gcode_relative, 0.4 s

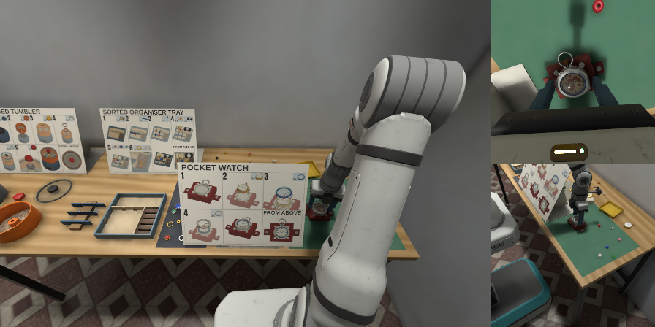R 449 -163 48, 0 0 -100, -27 -96 0, 64. Base. Camera 6 146 716, 72 -3 -69, -5 -100 0

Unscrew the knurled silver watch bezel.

G91 G1 X0.1 Y0.2 Z-0.4 A0.0 B0.0 C-0.3 S46.5
